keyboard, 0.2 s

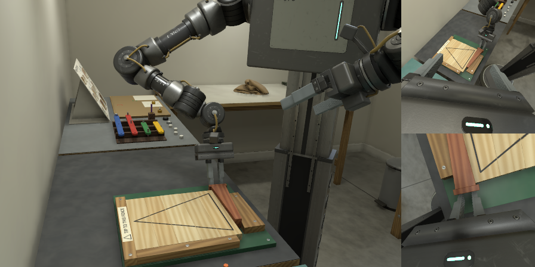R 64 466 931, 10 91 -40, -97 0 -23, 19. L 213 155 664, -62 58 53, 75 22 63, 110. Base. Camera 1361, 1 32 95, 100 -4 0

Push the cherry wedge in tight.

R> a4 r9 w14 L> w1
